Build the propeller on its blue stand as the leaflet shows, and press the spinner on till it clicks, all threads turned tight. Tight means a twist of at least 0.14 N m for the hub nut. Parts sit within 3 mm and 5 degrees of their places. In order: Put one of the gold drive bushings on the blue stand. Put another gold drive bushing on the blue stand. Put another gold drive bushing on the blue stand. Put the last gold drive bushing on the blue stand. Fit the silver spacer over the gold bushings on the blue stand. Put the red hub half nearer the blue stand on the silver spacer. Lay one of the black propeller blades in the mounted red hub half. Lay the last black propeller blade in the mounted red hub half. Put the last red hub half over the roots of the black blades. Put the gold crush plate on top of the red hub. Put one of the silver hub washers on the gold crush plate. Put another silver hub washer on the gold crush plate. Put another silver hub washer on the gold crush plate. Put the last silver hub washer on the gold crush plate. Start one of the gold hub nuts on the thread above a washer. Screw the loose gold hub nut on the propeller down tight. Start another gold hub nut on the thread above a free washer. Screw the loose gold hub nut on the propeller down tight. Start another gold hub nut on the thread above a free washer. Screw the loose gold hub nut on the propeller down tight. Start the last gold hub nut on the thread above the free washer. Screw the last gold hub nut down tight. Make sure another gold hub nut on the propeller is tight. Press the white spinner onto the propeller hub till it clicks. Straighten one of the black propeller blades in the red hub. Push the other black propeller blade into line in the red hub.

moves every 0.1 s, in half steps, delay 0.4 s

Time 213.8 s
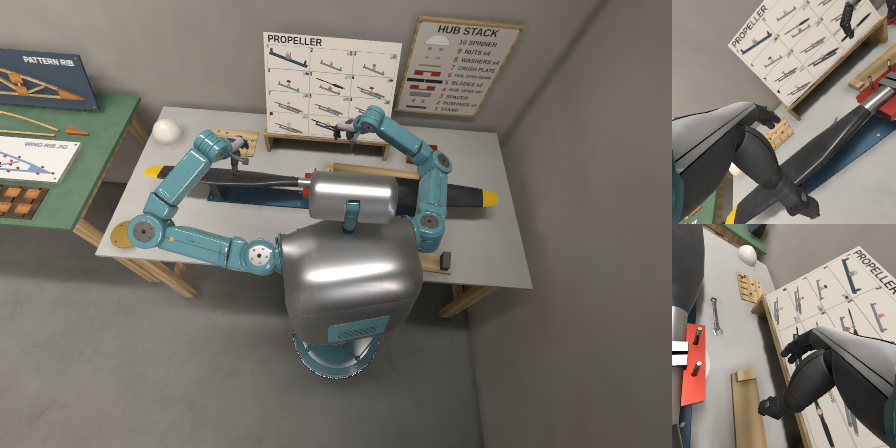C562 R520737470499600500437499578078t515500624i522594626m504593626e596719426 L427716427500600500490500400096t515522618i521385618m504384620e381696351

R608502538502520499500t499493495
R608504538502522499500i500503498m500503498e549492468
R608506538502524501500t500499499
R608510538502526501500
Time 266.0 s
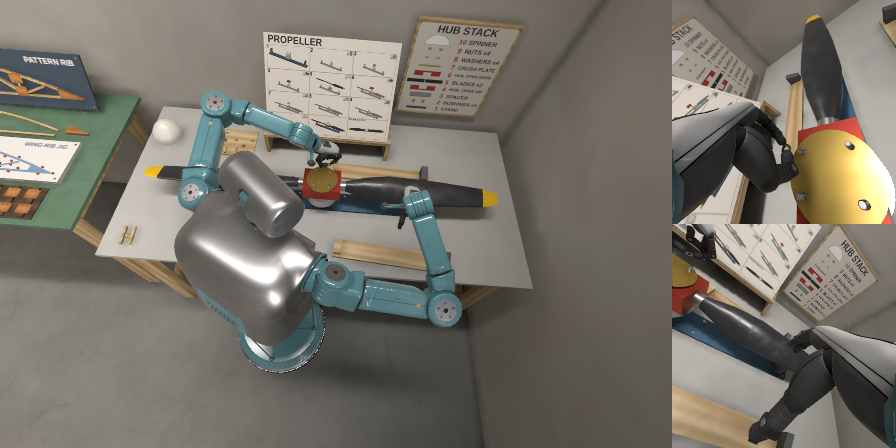C562 R566726387500600500533500594096t515478618i521615618m504617620e577712303 L504747449499600500410499457004t517467606i518441607m506455563e411687457

L500502500
L499510502
L497518503
L497520503
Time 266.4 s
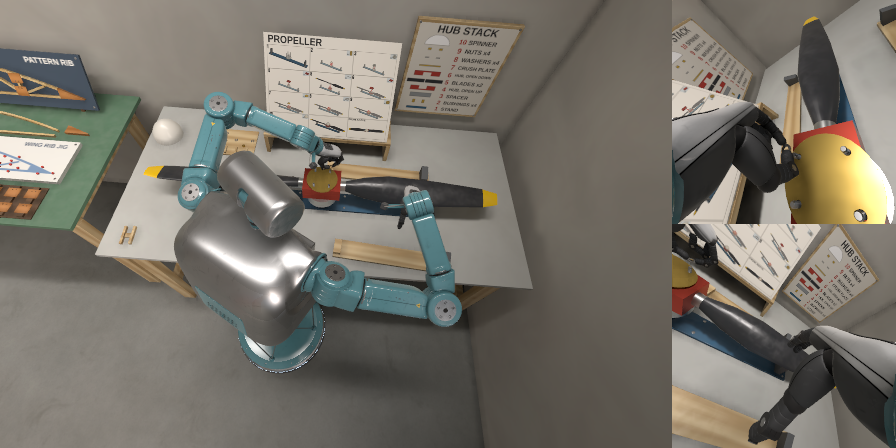C562 R565726387500600500533500594096t515478618i521615618m504617620e577712303 L505749448500600500410500457004t517467606i518441607m506455563e413688457

L498520501
L501514502
L501508502
L498502501
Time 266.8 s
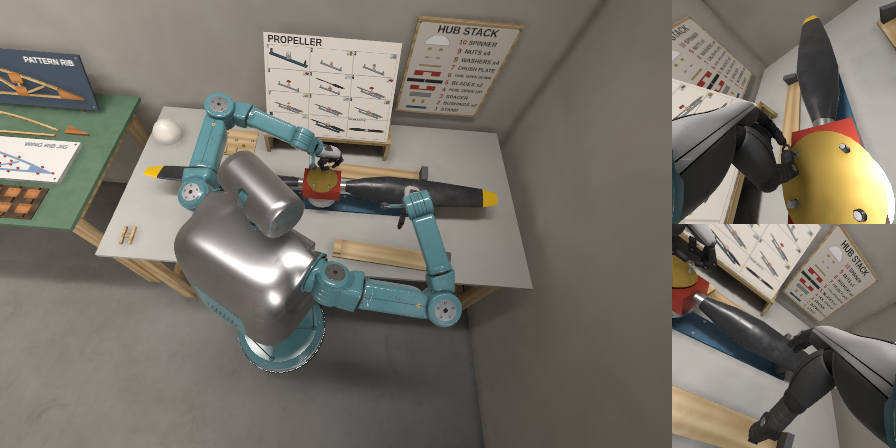C562 R565726387500600500533500594096t515478618i521615618m504617620e577712303 L505751449500600500410500457004t517467606i518441607m506455563e413689457

L498502499
L499502498
L501502496
L501502498
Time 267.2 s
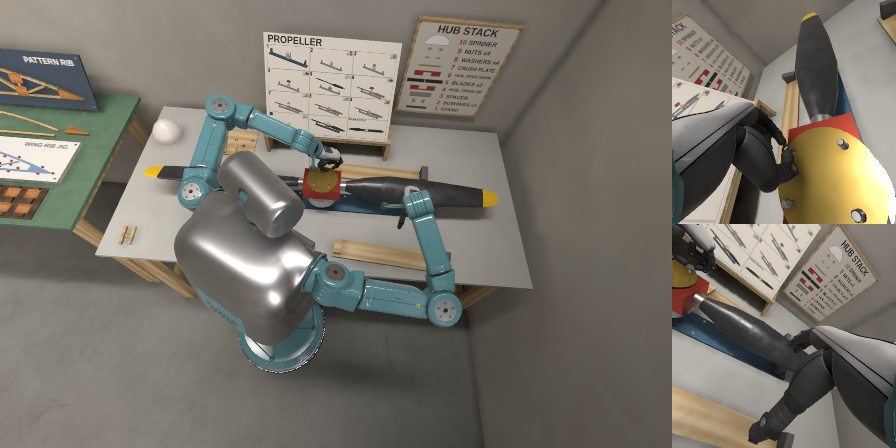C562 R565726387500600500533500594096t515478618i521615618m504617620e577712303 L505754449500600500410500457004t517467606i518441607m506455563e413691458

L504500501
L503500503
hold
L499502502
